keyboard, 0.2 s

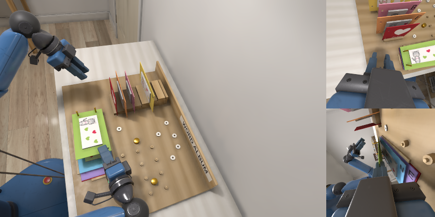R -108 624 241, -52 20 83, 6 98 -19, 1. L -223 568 521, 58 82 0, 0 0 -100, 24. Base. Camera 692, 12 82 56, 99 -14 0

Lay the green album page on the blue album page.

R> f1 z40
